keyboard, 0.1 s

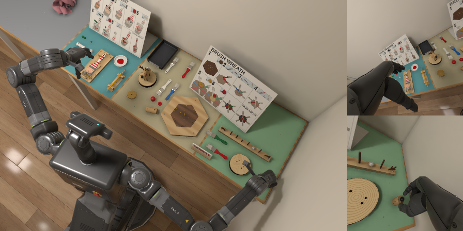R 434 1358 210, 0 100 1, 90 0 43, 14, tips 15 27 124, 15 67 126, 6 45 71, -10 41 63, -22 41 57. L -409 1048 667, 0 100 0, -37 0 -93, 96, tips 15 12 123, 21 -106 124, 4 -106 125, -13 -107 122, -28 -104 102. Base. Camera 1419, 0 93 38, 100 0 0

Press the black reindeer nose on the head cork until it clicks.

-
